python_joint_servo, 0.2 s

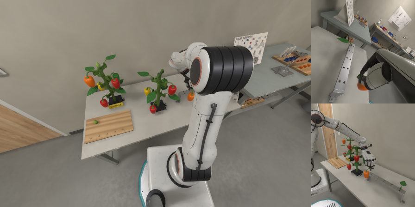R joints 4 17 106 -69 77 91, 583 -186 221, 0 -8 -100, -5 -100 8, 0, tips 21 53 175, 23 81 177, 10 64 89, -14 60 80, -31 59 73. Torso joints 463. Base. Camera 15 149 802, 60 -6 -80, -9 -100 0
arm.servo_j([0.063, 0.298, 1.844, -1.197, 1.346, 1.588])
arm.gripper.move(0.000)
arm.move_thumb(0.021, 0.053, 0.175)
arm.move_index(0.023, 0.081, 0.177)
arm.move_middle(0.010, 0.064, 0.089)
arm.move_ring(-0.014, 0.060, 0.080)
arm.move_little(-0.031, 0.059, 0.073)
torso.move(0.463)
base.move(0.000, 0.000, 0.000)

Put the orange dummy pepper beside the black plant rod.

arm.servo_j([0.063, 0.304, 1.847, -1.198, 1.339, 1.598])
arm.move_thumb(0.023, 0.071, 0.169)
arm.move_index(0.025, 0.064, 0.171)
arm.move_middle(0.009, 0.063, 0.090)
arm.move_little(-0.030, 0.059, 0.073)
torso.move(0.482)
